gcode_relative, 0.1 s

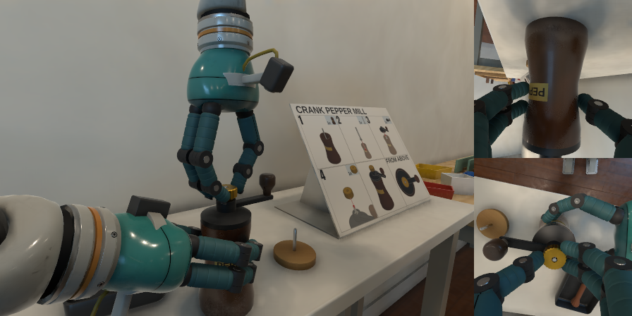R 380 -230 152, 0 -1 -100, -5 100 -1, 17, tips 0 -18 144, 12 16 146, -12 17 146. L 379 -223 76, 14 -90 -40, 99 16 -1, 53, tips 0 35 145, 12 -33 146, -12 -35 146. Base. Camera 177 -62 230, 73 -66 -17, -67 -74 0

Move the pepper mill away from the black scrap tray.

T1 G91 G1 X0.0 Y0.0 Z0.0 A0.0 B0.0 C0.0 S2.1
T2 G91 G1 X0.0 Y0.1 Z-0.4 A0.0 B0.0 C0.0 S70.6
T2 M100 (thumb) 0.0 9.8 0.0
T2 M100 (index) 0.0 -8.7 0.0
T2 M100 (middle) 0.0 -7.6 0.0
